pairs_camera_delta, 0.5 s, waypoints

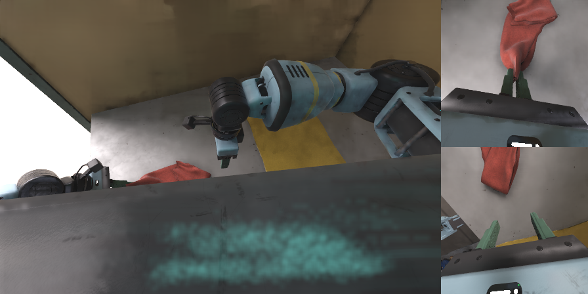R 6 18 502, -4 49 87, -13 -87 48, 66. L -291 131 552, 57 19 80, 35 82 -45, 8. Base. Camera 1381, 0 -50 -87

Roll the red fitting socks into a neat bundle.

R: position x=+105 y=-38 z=+18 rotation rx=-0.3 ry=+6.8 rz=+8.8 grip=-18 | L: position x=+39 y=-40 z=-46 rotation rx=-6.7 ry=-15.4 rz=+17.1 grip=-1 | base forward=+0 left=+0 turn_left=+0.0
